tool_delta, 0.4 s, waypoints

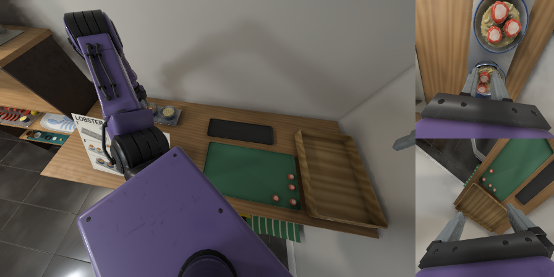R 419 240 89, 0 100 0, -66 0 75, 94. L -377 619 570, 0 100 0, 18 0 98, 30. Base. Head 49 60. Camera 1518, 0 87 50, 100 0 0

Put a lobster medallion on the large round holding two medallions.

R500500500 L372454462500500490500 B500500500 E499500
